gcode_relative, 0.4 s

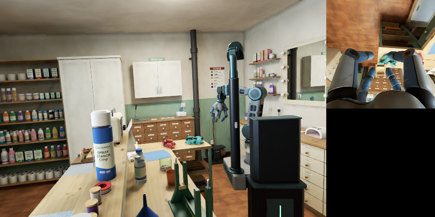R 502 162 288, 35 12 -93, 36 90 26, 50, tips 0 -38 158, 38 0 157, 0 31 158, -31 0 159. Base. Camera -1130 436 564, 99 12 -10, 11 -99 -6

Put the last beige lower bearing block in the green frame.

G91 G1 X-0.1 Y0.4 Z-0.3 A0.0 B0.0 C0.0 S35.2
M100 (base) -128.2 -9.3 8.6
